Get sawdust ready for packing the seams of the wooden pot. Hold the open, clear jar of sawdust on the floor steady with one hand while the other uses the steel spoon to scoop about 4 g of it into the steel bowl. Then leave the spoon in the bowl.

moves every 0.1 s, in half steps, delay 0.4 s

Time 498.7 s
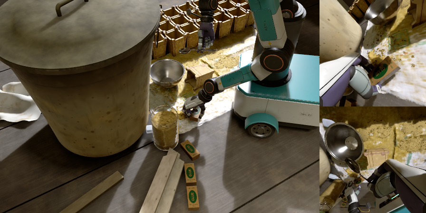C546 R536747574476530407516595526000t516541621i524554621m506554622r492529564l483531556e570650660 L526794511507598484593488464036t515481622i524429623m506429622r492472565l484469557e592683479

Le457500459
R500500500 Le453500461
R500500500 Le449500464
L500504500500500498500e454500475
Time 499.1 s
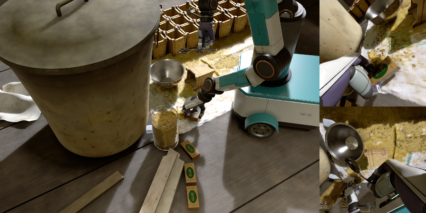C546 R536747574477530407516595526000t516541621i524554621m506554622r492529564l483531556e570650660 L526794510507598484593488465036t515481622i524429623m506429622r492472565l484469557e585684469

Rt501510496 L502512502498498496500e472504498
L502516504498498496500
L502514504498500496500
L500510502498500496500
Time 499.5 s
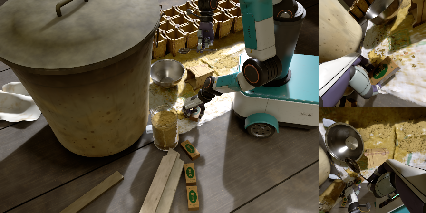C546 R536747574477530407516595526000t516541621i524554621m506554622r492529564l483531556e570650660 L526794510507598484593488465036t515481622i524429623m506429622r492472565l484469557e575684461

hold
L494500502
L480500503
L468500506
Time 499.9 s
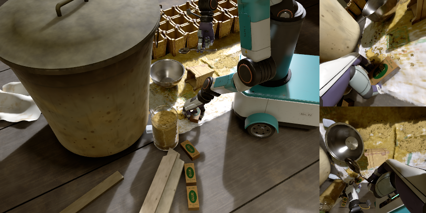C546 R536747574476530407516595526000t516541621i524554621m506554622r492529564l483531556e570650660 L527797511510598482593485466036t515481622i524429623m506429622r492472565l484469557e571685462

L467498508
L468498506
L470498506
L480492505500500502500
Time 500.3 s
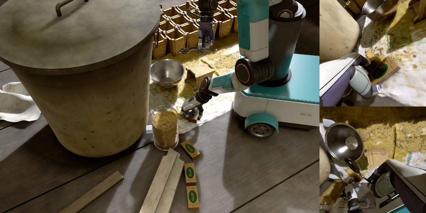C546 R536747574476530407516595526000t516541621i524554621m506554622r492529564l483531556e570650660 L524798511511598482593484466036t515481622i524429623m506429622r492472565l484469557e570685463

L494476502500500506500
L498466504503502508500
L485466515505506510500
L466476530505512512500e482500497
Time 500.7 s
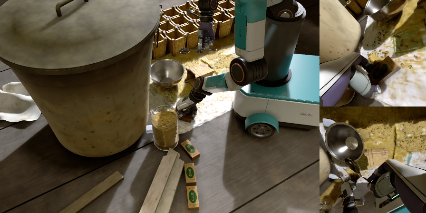C546 R536747574477530407516595526000t516541621i524554621m506554622r492529564l483531556e570650660 L518798512511598482593483466036t515481622i524429623m506429622r492472565l484469557e565686465

L445488546505516512500
L432498553507518510500
L430500555507520510500
L430498553507520510500
